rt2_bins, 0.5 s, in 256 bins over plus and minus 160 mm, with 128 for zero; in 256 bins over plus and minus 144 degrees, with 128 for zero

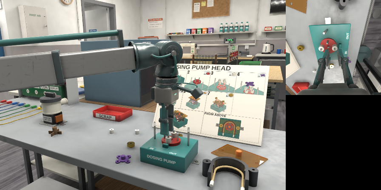R 540 612 983, 0 0 -100, 6 -100 0, 24. Base. Camera 838 27 1241, -54 81 -23, 84 54 -3

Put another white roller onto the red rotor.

0 43 180 129 128 128 128 174 128 128 128
